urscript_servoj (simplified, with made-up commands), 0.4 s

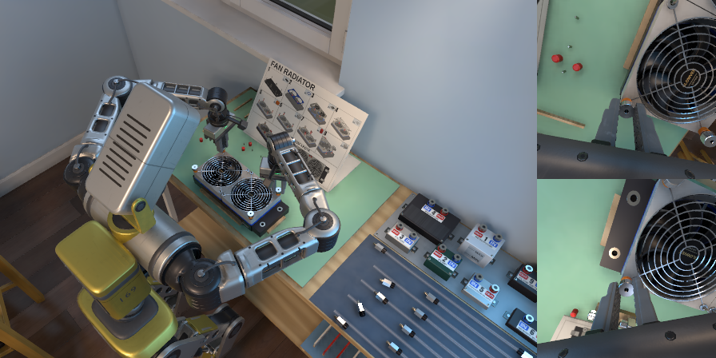R joints 90 25 -89 89 89 -91 33, 473 -78 884, 0 0 -100, -52 86 0, 18. L joints 99 40 -102 92 -83 84 -32, 484 187 883, 0 0 -100, -99 -12 0, 19. Torso joints 335. Base. Camera -138 -571 1938, 46 41 -79, 66 -75 0
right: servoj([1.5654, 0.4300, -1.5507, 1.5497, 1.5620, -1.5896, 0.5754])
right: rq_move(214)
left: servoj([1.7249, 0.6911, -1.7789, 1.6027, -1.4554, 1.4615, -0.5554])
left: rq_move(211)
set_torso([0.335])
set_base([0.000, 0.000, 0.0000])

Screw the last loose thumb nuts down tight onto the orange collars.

right: servoj([1.5586, 0.4279, -1.5434, 1.5458, 1.5576, -1.5967, 1.5583])
right: rq_move(226)
left: servoj([1.7084, 0.6953, -1.7540, 1.6061, -1.4705, 1.4742, -1.5277])
left: rq_move(226)
set_base([0.000, 0.000, 0.0001])
